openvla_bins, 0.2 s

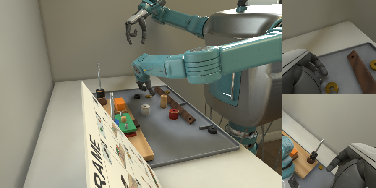R -19 -234 908, 9 98 19, -91 16 -39, 27, tips 15 17 124, 15 76 125, 6 43 74. L 37 -3 980, 36 77 52, 51 31 -80, 24, tips 16 -20 106, 16 -74 108, 6 -44 75. Base. Camera 384, -1 -93 -37

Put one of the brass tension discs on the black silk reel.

128 128 128 128 128 128 72 128 128 128 128 128 128 128 128 128 128 141 133 128 128 128 63 128 128 128 128 128 128 128 128 128 128 128 128
